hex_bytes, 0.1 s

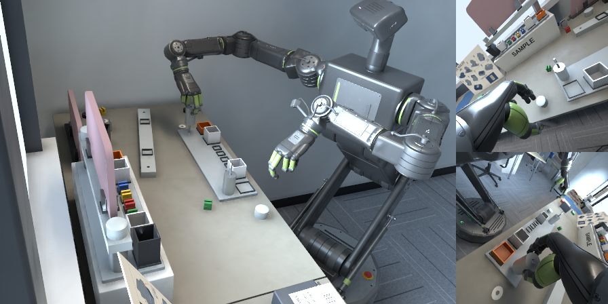R -62 765 1498, 0 100 -1, 61 -1 -79, 31, tips 15 24 124, 24 70 125, 6 70 125, -10 43 56, -22 42 51. L 242 741 1099, 0 100 0, 83 0 56, 49, tips 15 -15 124, 24 -79 125, 6 -79 125, -10 -40 66, -21 -39 59. Base. Camera 879, 5 53 85, 99 -10 0

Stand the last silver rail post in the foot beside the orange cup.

8027FE884800800800D528008008008008008008008008008008008008008008008008008008008008007D2800800800800800800800800800800800800800800800800800800
